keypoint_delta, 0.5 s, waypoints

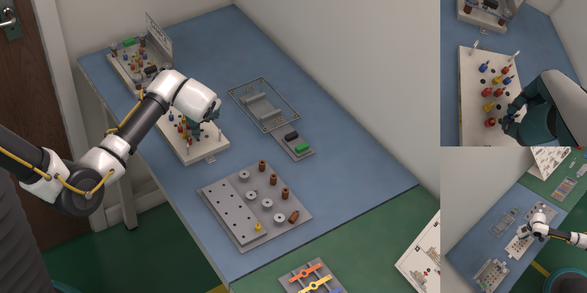R -61 1093 1057, 0 100 0, 8 0 100, 1, tips 15 36 124, 16 58 126, 7 45 63, -10 43 56, -22 42 51. Base. Camera 1145, 0 74 68, 100 1 0

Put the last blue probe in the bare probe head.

R500508500501500504500500495t502511497i502488496m500500500r500499500l500500500 B500500500
